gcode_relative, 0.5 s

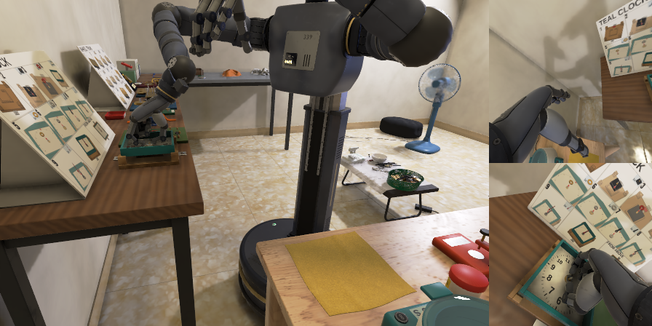R 594 -148 892, 0 0 -100, 90 -44 0, 8, tips 17 31 106, 20 64 109, 7 45 69, -10 41 63, -22 41 56. L 591 156 1153, 0 0 -100, -100 0 0, 96, tips 15 12 123, 21 -106 124, 4 -106 125, -13 -107 122, -28 -104 102. Base. Camera 947 544 1166, -67 -63 -40, -69 72 2

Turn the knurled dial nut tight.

T1 G91 G1 X0.0 Y0.0 Z0.0 A0.0 B0.0 C0.0 S0.0
T1 M100 (thumb) -2.2 9.5 -1.6
T1 M100 (index) 1.1 -11.7 -2.5
